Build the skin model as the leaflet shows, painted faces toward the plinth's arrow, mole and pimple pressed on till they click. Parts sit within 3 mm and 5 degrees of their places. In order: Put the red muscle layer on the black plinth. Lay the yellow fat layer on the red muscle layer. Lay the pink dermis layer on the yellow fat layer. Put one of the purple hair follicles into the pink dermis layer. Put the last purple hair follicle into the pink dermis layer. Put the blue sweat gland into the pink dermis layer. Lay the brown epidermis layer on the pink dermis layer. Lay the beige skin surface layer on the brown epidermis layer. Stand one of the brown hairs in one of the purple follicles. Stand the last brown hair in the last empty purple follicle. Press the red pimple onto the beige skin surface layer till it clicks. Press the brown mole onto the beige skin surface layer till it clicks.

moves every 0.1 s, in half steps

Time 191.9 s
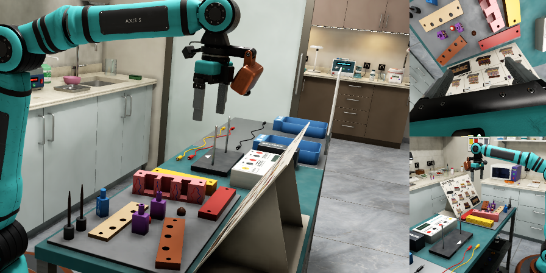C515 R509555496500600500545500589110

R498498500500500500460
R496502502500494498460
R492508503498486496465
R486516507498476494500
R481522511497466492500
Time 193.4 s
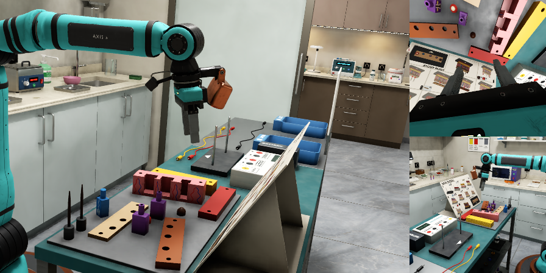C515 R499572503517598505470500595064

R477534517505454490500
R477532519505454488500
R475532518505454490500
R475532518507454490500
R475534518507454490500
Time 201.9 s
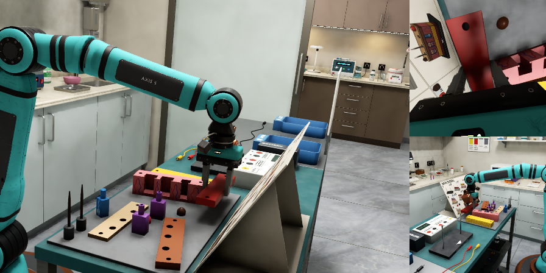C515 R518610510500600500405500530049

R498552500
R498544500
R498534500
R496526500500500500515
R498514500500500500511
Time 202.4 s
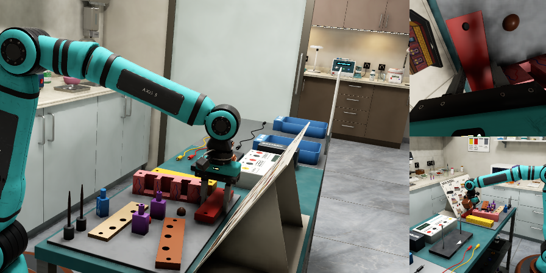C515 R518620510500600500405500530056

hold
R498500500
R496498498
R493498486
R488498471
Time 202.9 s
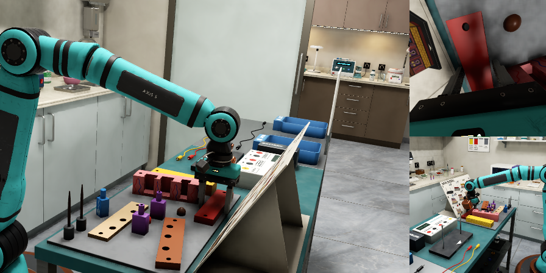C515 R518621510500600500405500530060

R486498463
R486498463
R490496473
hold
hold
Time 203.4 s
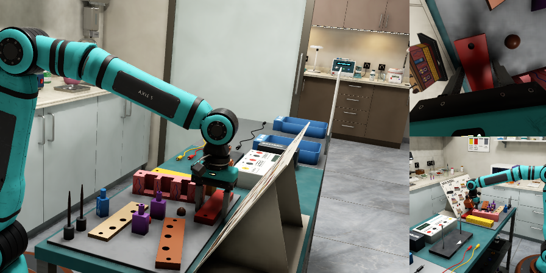C515 R516620503500600500405500530060

hold
R498498500500502500470
R498494500
R498478500
R498454500
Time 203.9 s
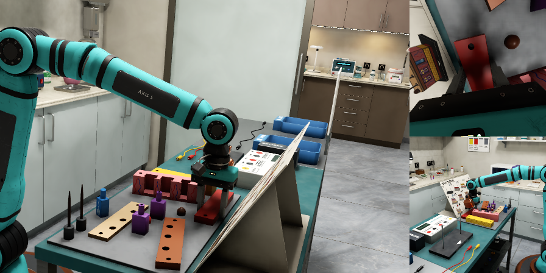C515 R516620503500600500405500531049

R498420506
R499394512
R498384528500498500500
R499388540
R499410544
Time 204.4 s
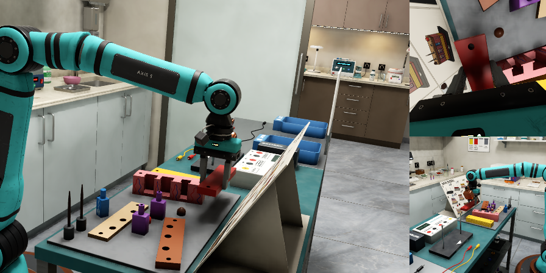C515 R516600507500600500405500530049

R500434536
R501462522
R499480510
hold
hold
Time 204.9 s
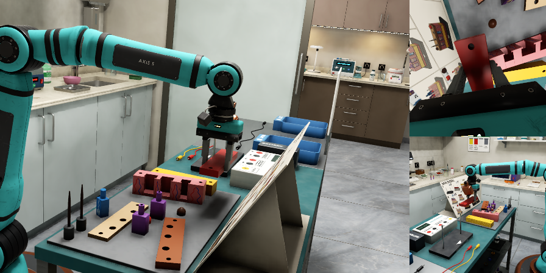C515 R516592512500600500405500530049

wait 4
R496496498
hold
hold
hold
R500490524502498498500
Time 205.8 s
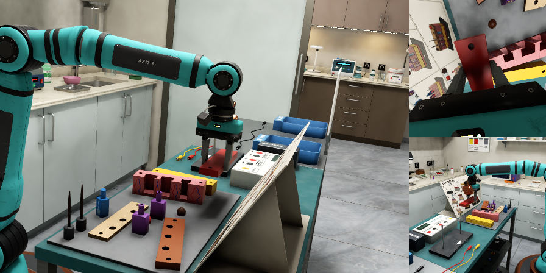C515 R516592512500600500405500530049

R505482550
R510470587
R515464613
R518460627
R518460633
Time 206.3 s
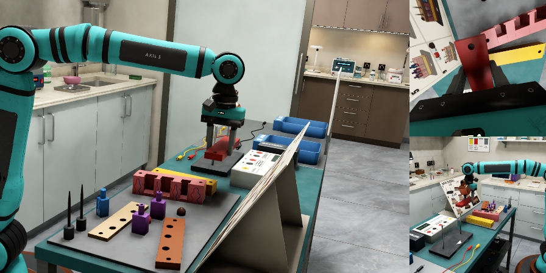C515 R519586532500600500404500530049

R517458635
R517458635
R519458636
R519458636
R517458635
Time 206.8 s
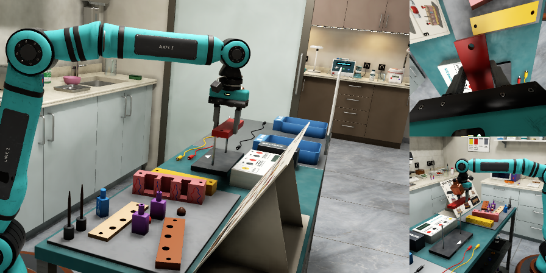C515 R524577561500600500404500530049

R517460635
R517466635
R518474629
R513490607
R509502579
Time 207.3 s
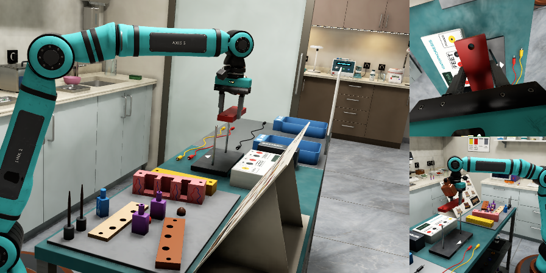C515 R527573588500600500404500530049

R505506544
hold
hold
hold
R491498513
R484498531
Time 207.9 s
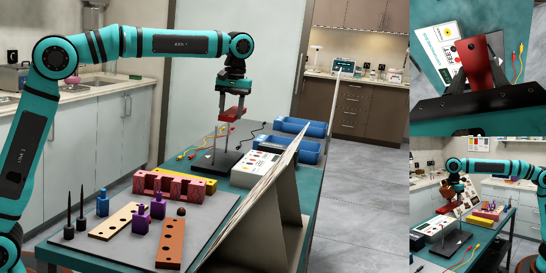C515 R528574592500600500404500530049

R472498554
R468500568
R468504568
R472510554
R482518535
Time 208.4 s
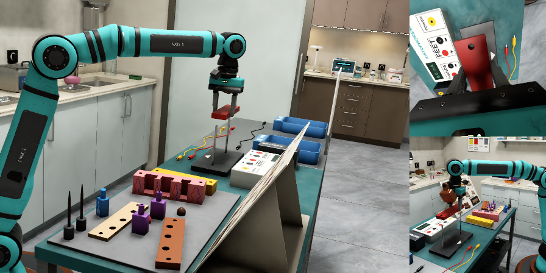C515 R523575605500600500404501530049

R489522517
R494516506
R496508500502500500500
hold
hold
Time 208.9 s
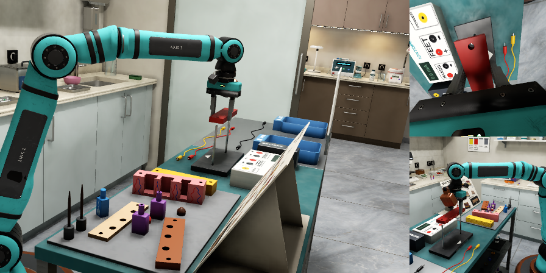C515 R521579607500600501404500530049

hold
R498506500500500500500
R498514500
R498520500
R498522498
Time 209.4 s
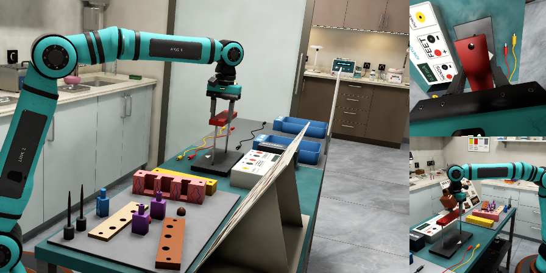C515 R522582607500600501404500530049

R498534498500500500500
R498550498
R498570500
R496584500
R496592500
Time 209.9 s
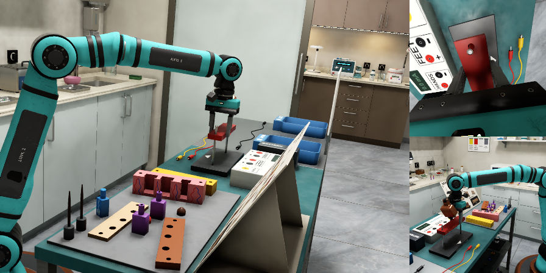C515 R522595607500600500404500530049

R496594500
R498592500
R498588500
R498570498
R496550498
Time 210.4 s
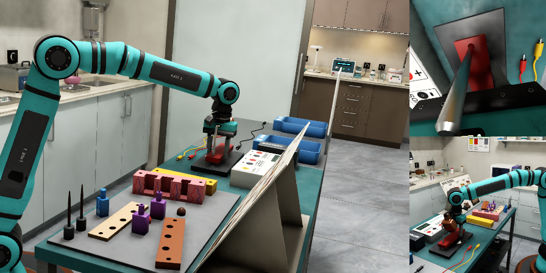C515 R522614607500600500404500530049

R496526498
hold
R498500500
hold
hold
R498498500500500500515
R498498500500500500513
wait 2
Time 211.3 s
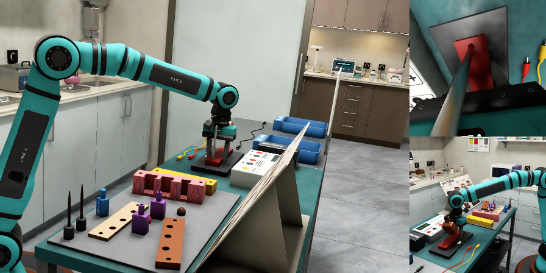C515 R522617607500600500404500530049

hold
hold
hold
hold
R498484500
R498462500
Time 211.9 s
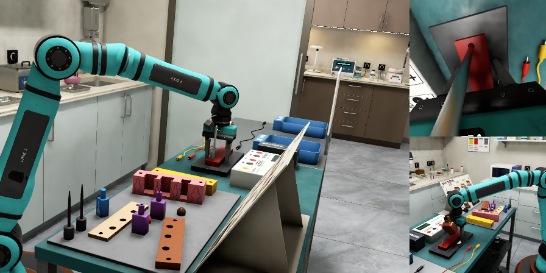C515 R522616607500600500404500530062

R496432500500504500500
R496408498502508498500
R494404494506518498500
R493416486508530497500
R488436475510540495500
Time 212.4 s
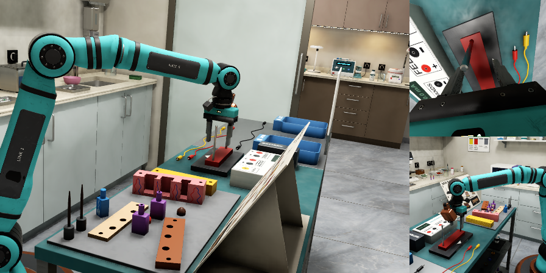C515 R521599605501600503409500541062

R484454467512544493500
R481466459513544491506
R479472451513546491500
R475478444511546491500
R474482442511546491500
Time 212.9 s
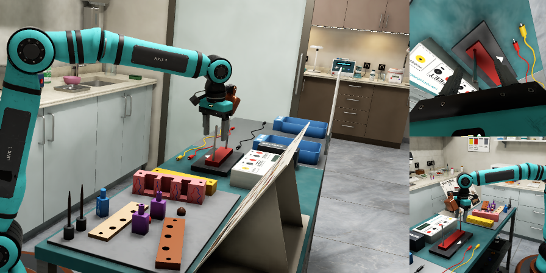C515 R517593596510599510428500569068

R474486438511546489500
R472490434509544489500
R470494430507544486500
R471496426507546486500
R471498426507546486500
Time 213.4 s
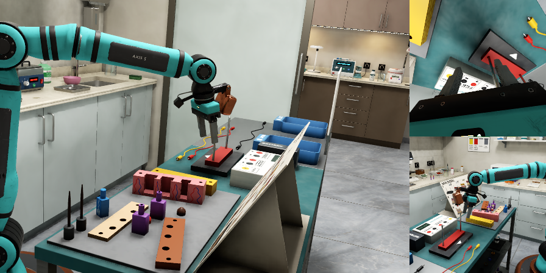C515 R512592582522597512455500589068

R471498424505546486500
R469500424503544486500
R469500424503546486500
R469502424503546486500
R469502424501546484500
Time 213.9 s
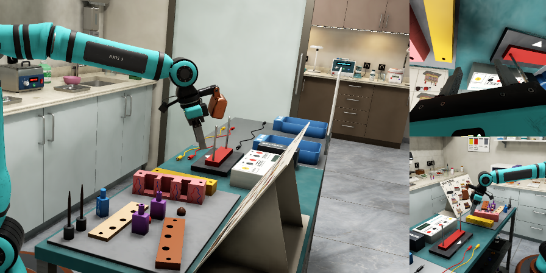C515 R506593565535594505487499599068

R471504424499546484500
R471506428499546484500
R472508430497544486500
R474512434497544486500
R477514446497540488500
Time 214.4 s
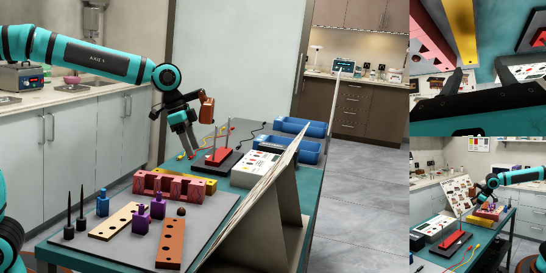C515 R501595550544589491520499598068

R482518461497532490500
R489514477496522494500
hold
R498502498498504498500
hold
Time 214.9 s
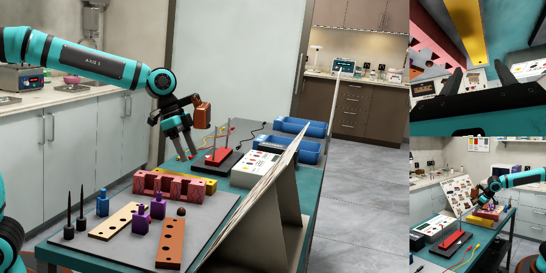C515 R499597546546587484532500595068

R498498500
hold
R498502500
R498520500
R498542500
R498566500
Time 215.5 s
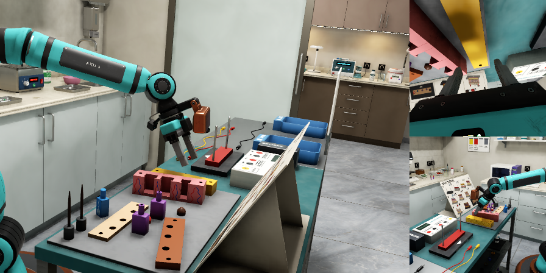C515 R499602546546587484532500595068

R498580500
R498574502
R498556502
R496532500
hold
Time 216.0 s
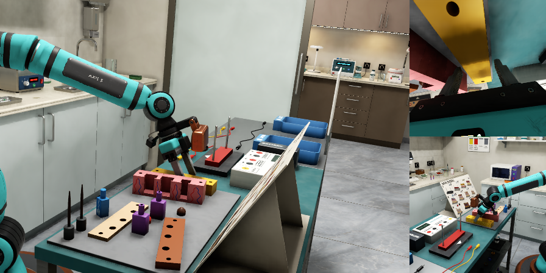C515 R499615547546587484532500595068

hold
R498498500500500500462
hold
hold
hold
R498494500
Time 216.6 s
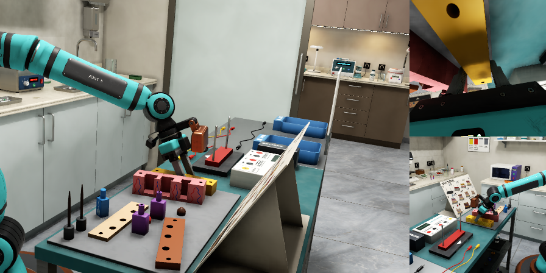C515 R499615547546587484532500595049

R498476500
R498452502500498500500
R500420506500488500500
R503394514500476500500
R510382529500470500500
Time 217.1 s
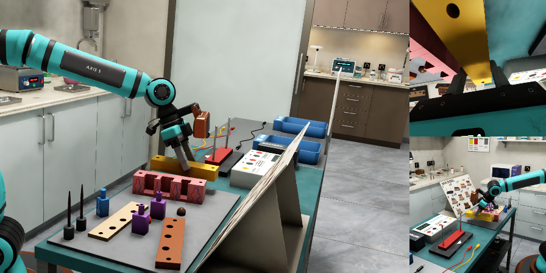C515 R500602548547587488524500597049

R515386541500468498500
R515408543502474498500
R512434537502480500500
R507460522
R503480510500494500500
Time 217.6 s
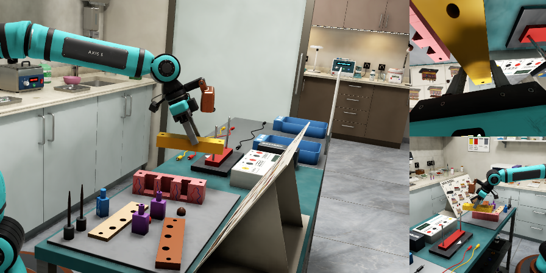C515 R503587555548588496509500600049

hold
hold
hold
R498482504500492498500
R501466512500484498500
R508452529500470498500
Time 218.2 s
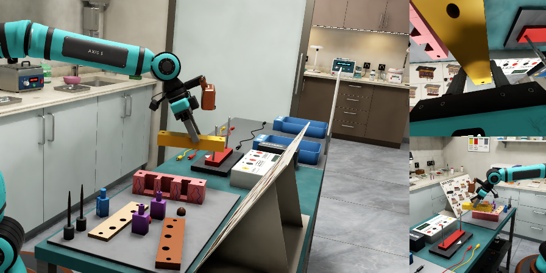C515 R503584556549587498504500600049

R515446545500462500500
R520450561500456500500
R525454574500454500500
R529460582502452500500
R530464588502452500500
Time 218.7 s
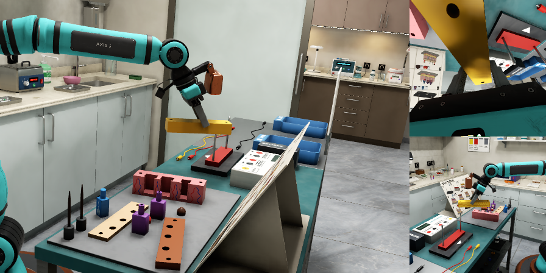C515 R508575569547587513473500596049

R532468592502452500500
R532470594502452498500
R532474596502452500500
R532474598502452500500
R534478598500452500500
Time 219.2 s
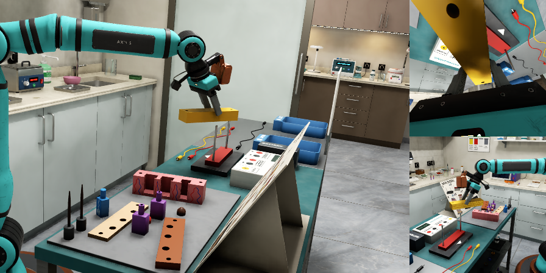C515 R515569589539587528442500581049

R534478596500452500500
R530482594502452500500
R530484590502452500500
R527490586502452500500
R525496582502452500500
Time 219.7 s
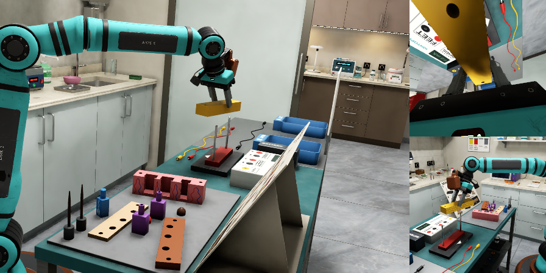C515 R522566609527587540417500556049

R519508571502454500500
R516520557502458500500
R508530537500468500500
R503534518500480500500
R498526506
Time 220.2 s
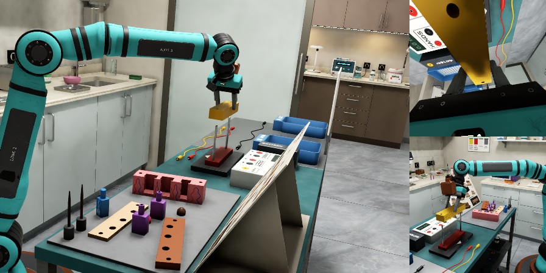C515 R526571620515587547405500531049

hold
hold
hold
hold
R498504498
R496514498500500498500
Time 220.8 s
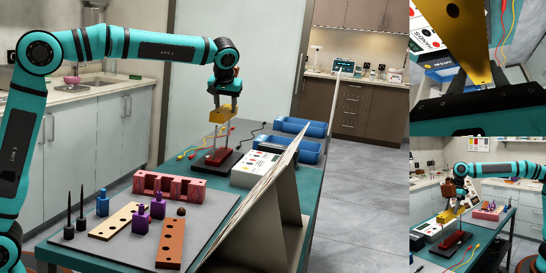C515 R526574621514587547405499530049

R496520498
R496520498
R498526498
R498536498
R498556498
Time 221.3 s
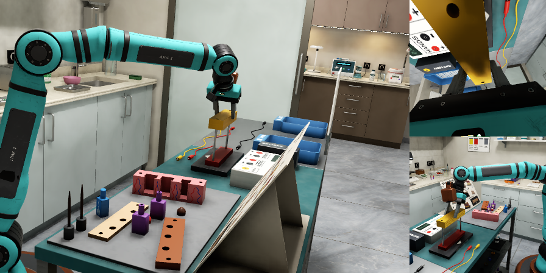C515 R526580620515587547405500530049

R496572498
R496582500
R496586498
R496584498
R496580498
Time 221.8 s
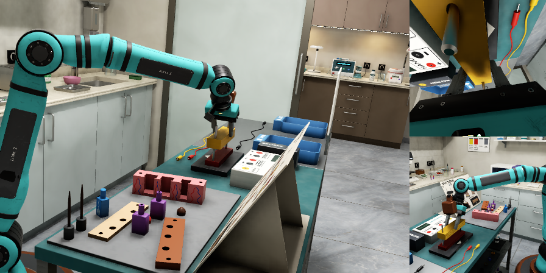C515 R526597620515587547405500530049

R496562498
R496544498
R498522498
hold
hold
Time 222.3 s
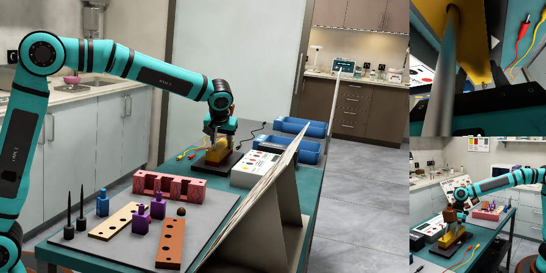C515 R526607620515587547405500530049

hold
R498498500500500500515
R496498500500500500513
hold
hold
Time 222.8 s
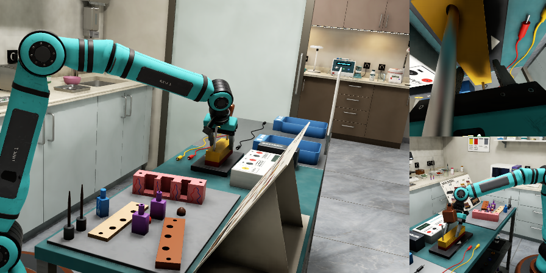C515 R526607620515587547405500530062

R498484500
R498460498
R495440488498508500500
R488434465492524501500
R482442441488536505500
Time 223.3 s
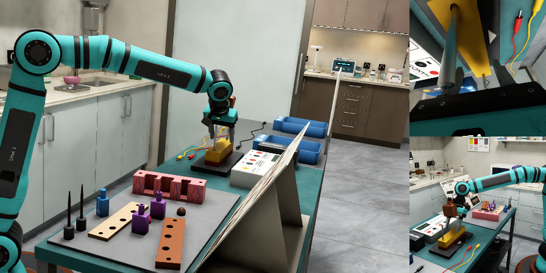C515 R525599617517588543407500537062

R473454420486544507500
R468468404486546507506
R463478395486546507500
R461486389485546509500
R459490383487546511500
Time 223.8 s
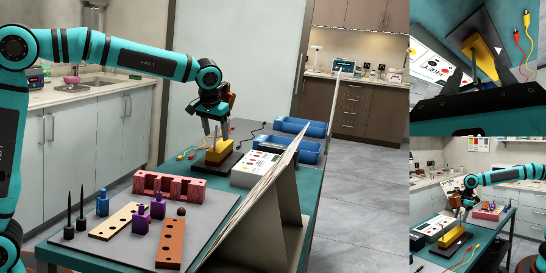C515 R518593596524593527424500565068

R457492381487546511500
R456494379487546513500
R454494379487546513500
R454496379489548513500
R453494381491548515500
